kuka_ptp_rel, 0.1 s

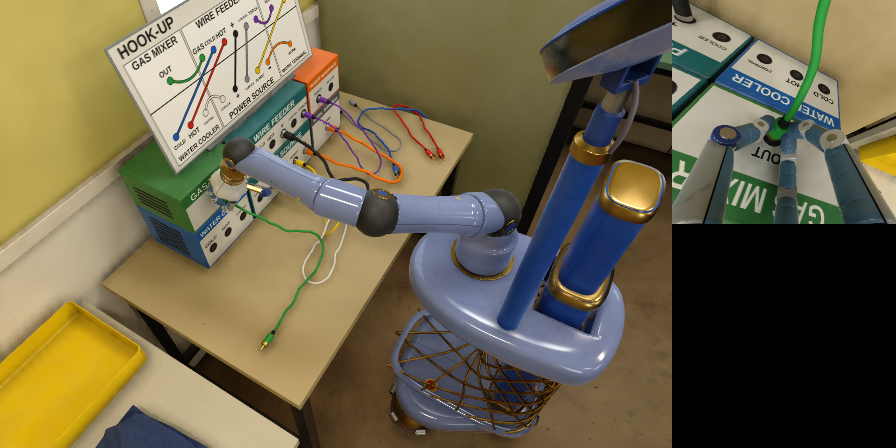R joints -59 65 -80 62 -118 -65 94, 693 256 1009, 48 -5 -88, 9 100 0, 9, tips 0 -19 149, 7 7 146, -3 8 145. Torso joints 500. Base. Camera -36 810 1911, 36 -53 -76, -85 -52 -4

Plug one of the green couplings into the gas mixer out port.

PTP_REL {A1 -0.12, A2 -0.09, A3 -0.03, A4 0.23, A5 0.00, A6 0.06, A7 -0.11}
GRIP(14.7)
SET_thumb({thumb_x 0.0, thumb_y -16.6, thumb_z 4.5})
SET_index({index_x 12.0, index_y 8.5, index_z 8.0})
SET_middle({middle_x -12.0, middle_y 6.5, middle_z 8.0})
